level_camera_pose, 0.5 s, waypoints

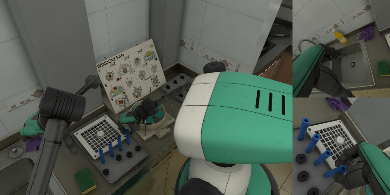R -85 841 653, 0 100 -1, -93 0 37, 11, tips 16 32 124, 24 59 125, 7 59 125, -10 41 60, -22 41 55. L -229 472 339, 0 100 0, 87 0 -49, 96, tips 15 12 123, 21 -106 124, 4 -106 125, -13 -107 122, -28 -104 102. Base. Camera 1719, 0 69 73, 100 -1 0
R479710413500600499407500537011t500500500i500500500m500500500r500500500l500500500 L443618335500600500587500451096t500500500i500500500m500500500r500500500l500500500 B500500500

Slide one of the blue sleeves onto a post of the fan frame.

R484694428500600499407500536000t500505498i500498499m500496498r500501499l501500499
